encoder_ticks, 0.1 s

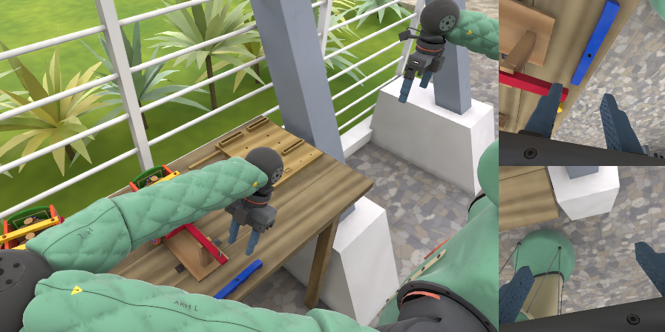R joints 127 86 -96 134 -66 110 -128, 449 -440 302, 0 0 -100, 0 -100 0, 110. L joints 113 45 -110 138 -79 99 8, 491 195 118, -7 39 -92, -99 -17 0, 42. Torso joints 554. Base. Camera 103 526 833, 54 -50 -67, -68 -73 0
3498,3029,957,3569,1301,3304,589,110,3330,2561,795,3614,1151,3172,2144,42,554,0,0,2048

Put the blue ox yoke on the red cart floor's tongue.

3499,3028,958,3569,1302,3305,590,110,3299,2540,766,3637,1082,3154,2113,42,553,0,0,2048
